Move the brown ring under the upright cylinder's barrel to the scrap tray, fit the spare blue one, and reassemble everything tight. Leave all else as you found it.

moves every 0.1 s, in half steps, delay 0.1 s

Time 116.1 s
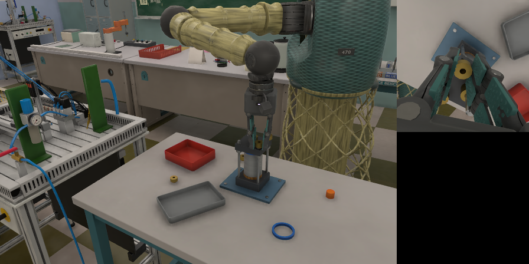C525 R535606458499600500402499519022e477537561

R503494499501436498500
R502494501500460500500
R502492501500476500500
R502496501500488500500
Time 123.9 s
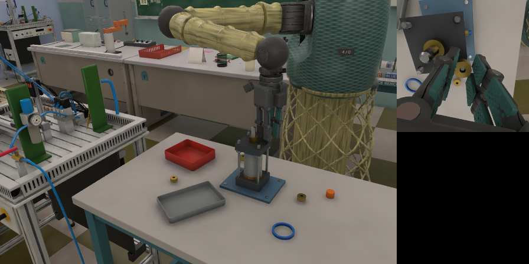C525 R544606471499600500572501570022e475537567

R506504499501400498500e499504502
R506504499502394497500
R503504499502382497500e500506500
R504504501501394498500
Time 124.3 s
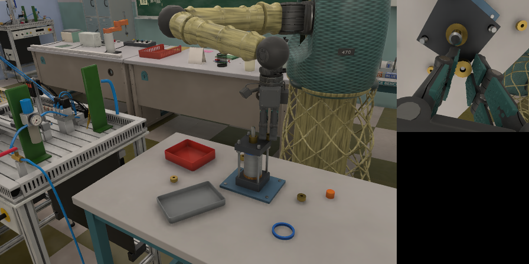C525 R544606471499600500505500600022e475537567

R504504501501400498500e500506500
R504504501501400498500
R504504501501398498500e499508497
R504504501501398498500
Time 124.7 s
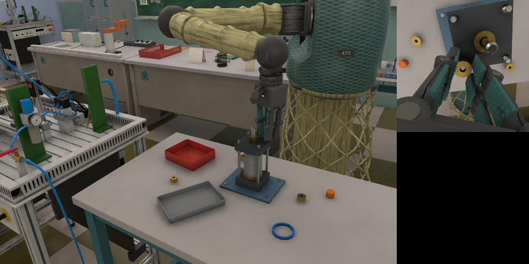C525 R544606471499600499435500576022e474538567

R504504501503400499500e501504498
R504504501503396499500
R504506501503392499500e499508497
R504506501503398499500
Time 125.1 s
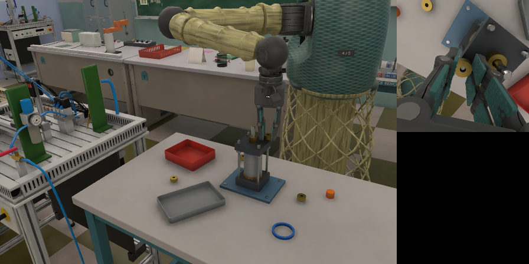C525 R544606471500600499402500521022e474538567

R504506501503408499500e502502497
R503506499503420499500
R503506499503446499500
R503506499502476501500
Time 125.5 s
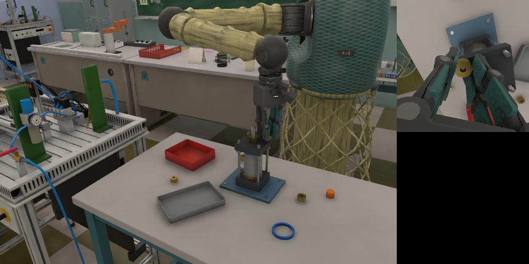C525 R544606471500600499410500457022e474538567

hold
hold
R503506499502500501510
R503506499502500501509
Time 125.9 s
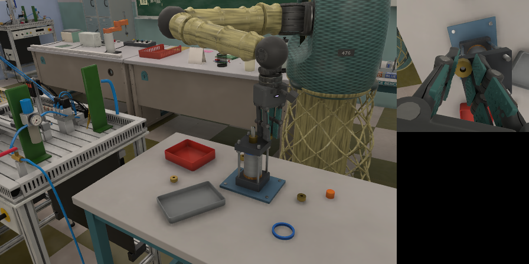C525 R544606471500600499411500454022e474538567

hold
hold
R502494501500502500500
R502482501500506500500
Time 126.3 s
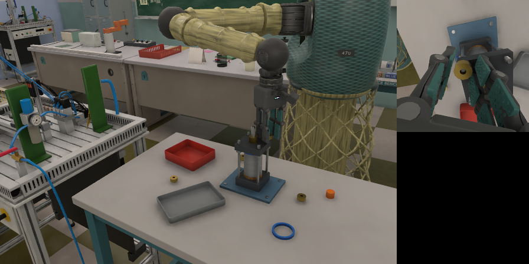C525 R545607471500600500411500455031e475538567

R503474499500516500500
R506476499500538500500
R509484501500560500500e501494498
R509492501500580500500e502498497
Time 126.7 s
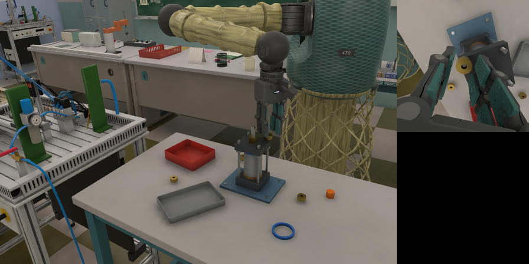C525 R545602471500600500403500474031e475536567

R508498503500594500500e502498497
R506498502502600501500e501496498
R503498499500600500500
R502500501500600500500e500498500
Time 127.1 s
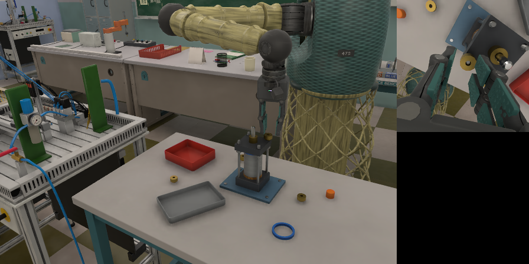C525 R546602471500600500409500543031e475535566

R502498501500600500500
R500500500500600500500e500500500
R500500500500600500500
R502500501502602501500e502498497
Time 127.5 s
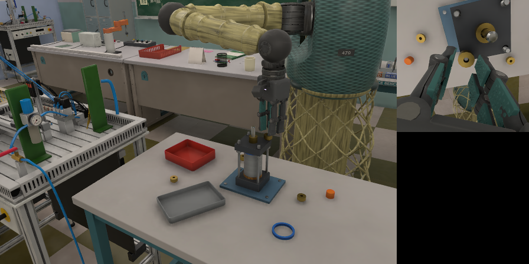C525 R546602471500600500473500596031e475534567

R502498501502600501500
R503500499500602500500e500500500
R501500498499600502500
R500500500501600503500e501496498
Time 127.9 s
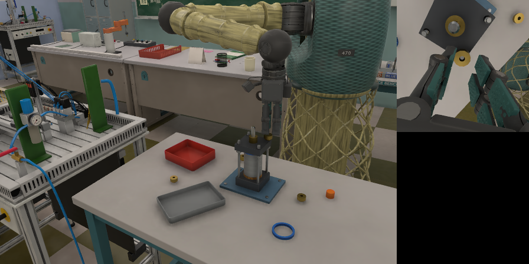C525 R546602471500600500538500592031e475533567

R502498501500600500500
R502498501500600500500e499500502
R500498500500600500500
R500502500500602500500e501500498
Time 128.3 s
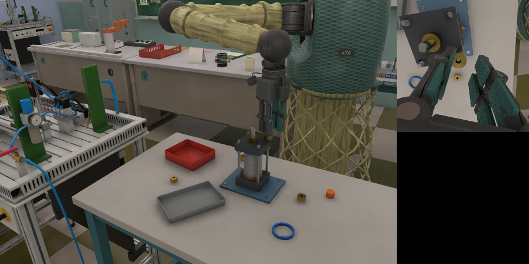C525 R546602472500600500591500542031e475532567

R501500498500602500500
R502500501502600501500e501498498
R502498501502600501500
R502500501500602500500e500500500
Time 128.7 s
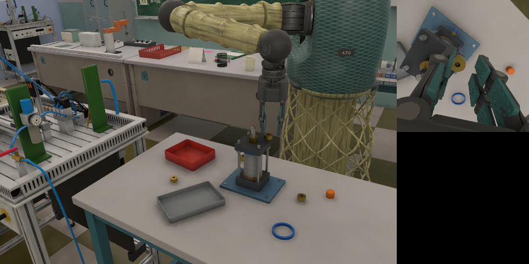C525 R546602471500600500591500458031e476531566

R500498500500600500500
R497500501500602500500e501494503
R496500499499606502500e501496503
R494502498500606500500
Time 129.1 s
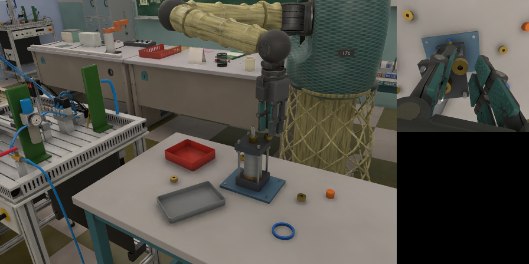C525 R546602471500600500536500407031e475531567

R494506498500604500500e499498502
R496516499500580500500
R498524499500552500500
R500520500500526500500e498514499
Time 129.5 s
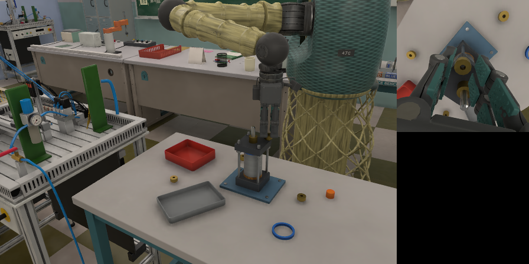C525 R544605471500600500476500403031e475531567

R502510501500508500479e499512497
R502504501
hold
hold
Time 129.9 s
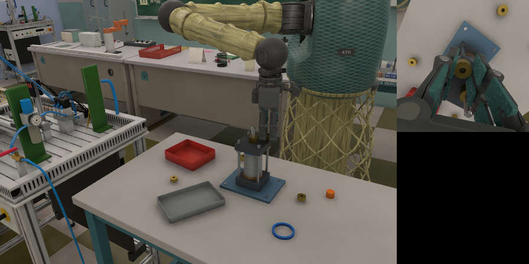C525 R544607471500600500472500404022e475532567

hold
hold
R502500501500472500500
R502500501500442500500
R502500501500422500500e500504500
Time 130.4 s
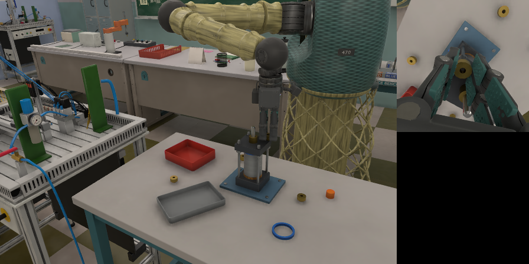C525 R544607471500600500486500401022e475532567

R503500499500408500500
R503500499500400500500e500504500
R503500499500400500500
R503500499500402500500e497510501
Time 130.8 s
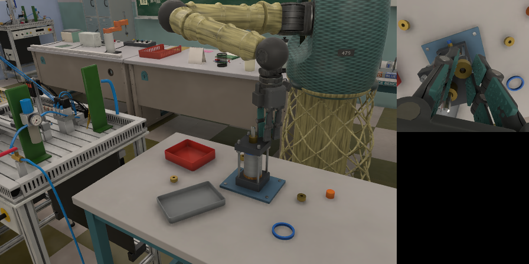C525 R544607471500600500553500415022e475532567

R503500499498400499500
R503500499498400499500e499506502
R503500499501396498500
R503500499501398498500e499506502
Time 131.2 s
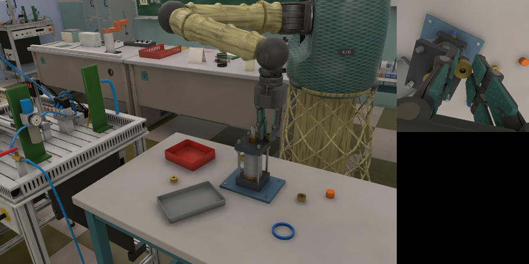C525 R544607471499600500593501464022e475533567

R503500499501400498500
R503502499501402498500e500504500
R503502499501402498500
R503502499501400498500e498510499
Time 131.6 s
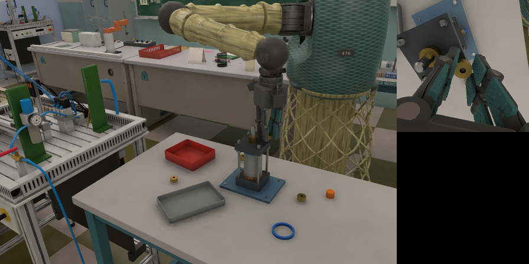C525 R544607471499600500589501546022e475534567

R503502499501398498500
R503502499501400498500e501502498
R503502499501398498500
R504502501503392499500e501506498
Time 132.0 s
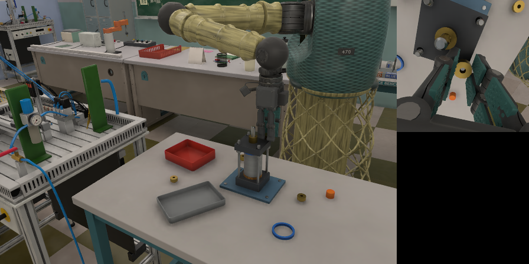C525 R544607471499600499544501590022e475534567

R504502501503396499500
R504502501503400499500e501508496
R504502501503400499500
R504502501503400499500e501506496
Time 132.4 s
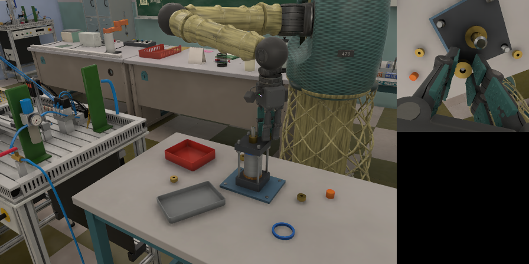C525 R544607471500600499459501591022e475535567

R504502501503400499500
R504502501502400501500e502502497
R504502501502396501500
R503502499501392498500e501504498
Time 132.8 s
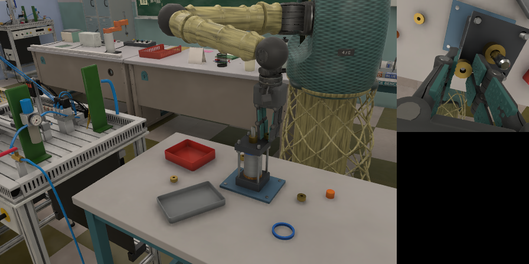C525 R544606471500600500409500541022e475535567

R504502501501398498500e499508497
R503502499501410498500
R503502499501422498500
R503502499500448500500e501506498
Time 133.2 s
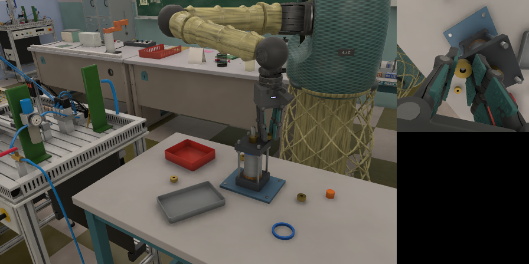C525 R544606471500600500403500476022e475536567

R503502499500478500500
hold
hold
R503502499501500498510
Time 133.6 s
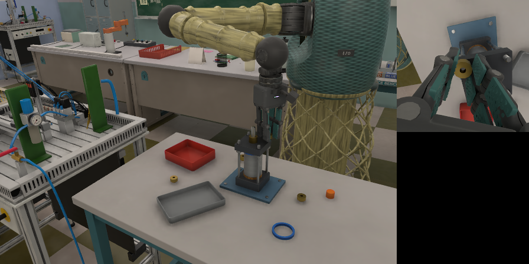C525 R544606471500600500411500454022e475536567

R503502499501500498508
hold
hold
R502496501500502500500
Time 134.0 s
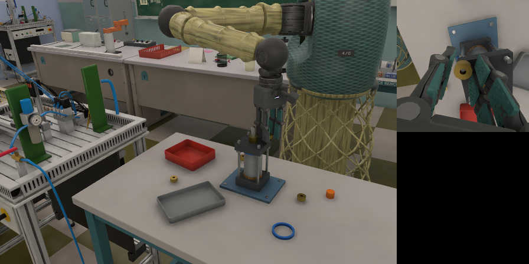C525 R544607471500600500411500454030e475537567

R502484501500508500500
R502474501499516502500
R504476501499538502500
R509482501502560501500e502492497
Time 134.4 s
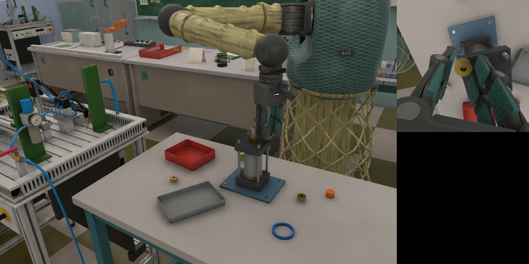C525 R545604471500600500409500459030e475535567

R509492501502580501500e503496495
R507498500500594500500e502496497
R504498501500600500500e501496498
R503498502500600500500
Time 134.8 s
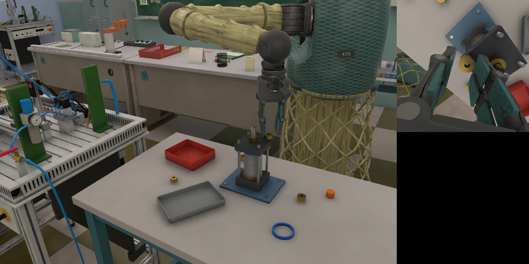C525 R546602471500600500403500525030e475533567

R502500501500602500500e500500500
R501498498500600500500
R500500500500600500500e501498498
R502500501501600503500
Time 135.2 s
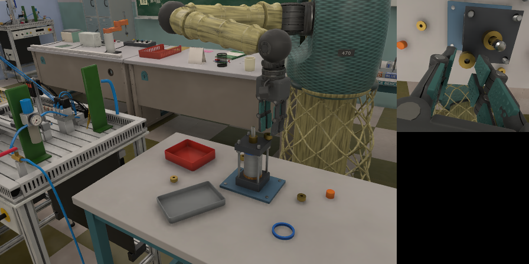C525 R546602471500600500439500579030e475533567

R502500501501602503500e501498498
R503498499500602500500
R500500500500600500500e499500502
R500498500500600500500
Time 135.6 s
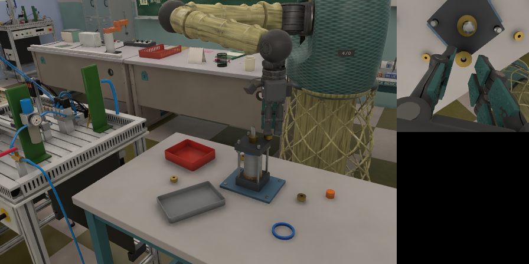C525 R546602471500600500510500599030e475532566

R502502501500602500500e500500500
R503500499500602500500
R502500501502600501500e501498498
R500498500502600501500
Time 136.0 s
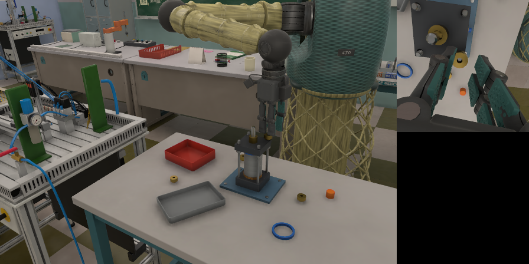C525 R546602471500600500582500557030e475531566

R500498500500600500500e499498502
R503498499499600502500
R502500501499600502500e500498500
R503500499500602500500
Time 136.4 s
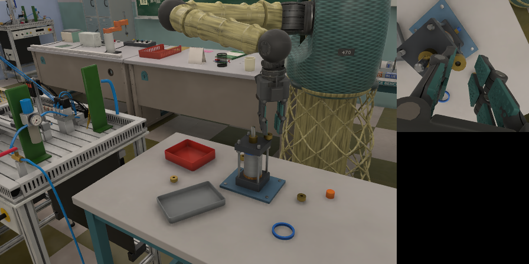C525 R546602471500600500599500486030e476530566

R500500500500602500500e502494501
R500498500500602500500e502494501
R497498501500602500500e500500500
R496498499500606500500
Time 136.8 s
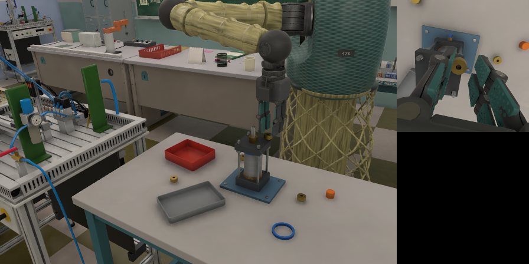C525 R546602471500600500569500427030e476529567

R494504498500606500500e499498502
R494508498502602501500
R494516498502582501500
R498524499500554500500e500508500
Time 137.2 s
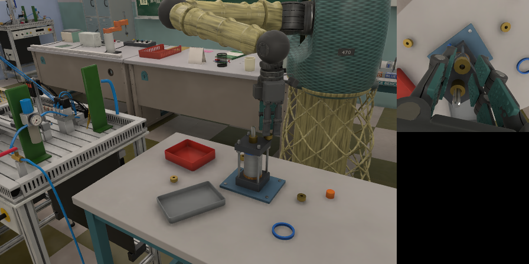C525 R545603471500600500497500400030e476529567

R502520501500526500500e497516501
R502510501500508500480e499506502
R502502501e500500500
hold
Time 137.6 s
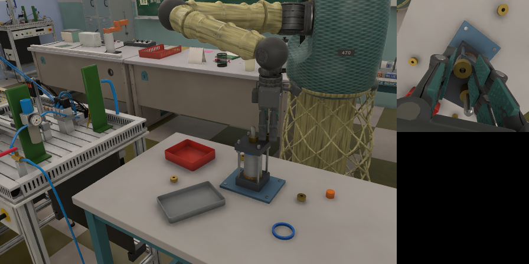C525 R544607471500600500472501404023e476530567

hold
hold
hold
R502500501499472502500
R502498501500442500500
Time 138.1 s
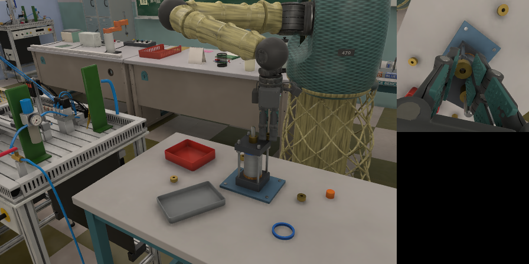C525 R544607471500600501472501404022e476530566

R503498499500420500500e499502502
R503498499498408499500
R503498499498402499500e498506503
R502498501498400499500
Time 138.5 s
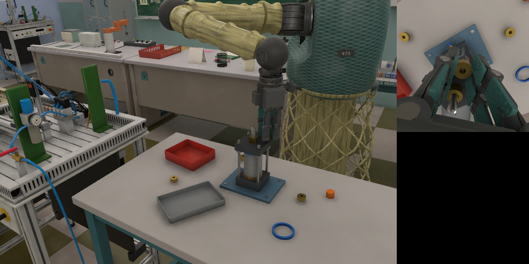C525 R544607471500600501526501404022e476530566

R503498499498400499500e498506503
R503498499498400499500
R503498499499400497500e499506502
R503498499499398497500e496512502
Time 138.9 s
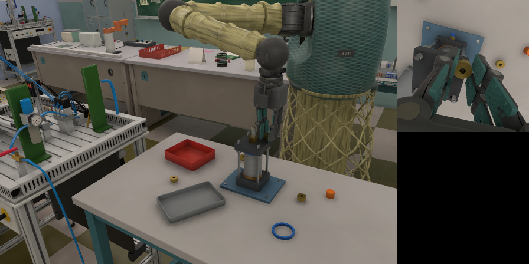C525 R544607471499600500585501447022e476531566

R503498499499400497500
R503498499499400497500e499504502
R503498499501400498500
R503498499501400498500e499506502
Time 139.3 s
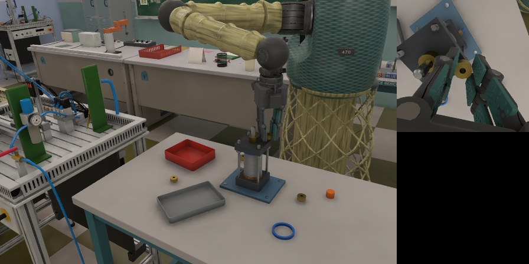C525 R544607471499600500595501530022e475532567

R503498499501400498500
R503498499501400498500e500506500
R503500499502400497500
R503500499502398497500e498510499
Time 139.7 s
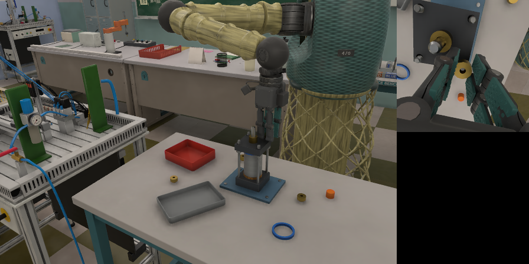C525 R544607471499600499558501581022e475532567

R503500499501398498500
R503500499501398498500e501502498
R503500499501400498500
R503500499501400498500e501506498
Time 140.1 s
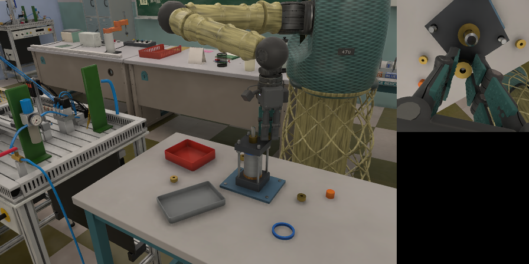C525 R544606471500600500485500599022e475533567

R503500499501400498500
R503500499501402498500e499510497
R503500499502400501500
R503500499501398498500e501502498
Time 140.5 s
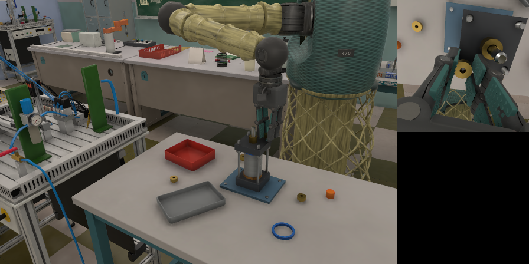C525 R544606471500600500418500557021e475534567

R503500499501394498500e501506498
R503500499500400500500
R503498499500414500500e501500498
R503496499500434500500
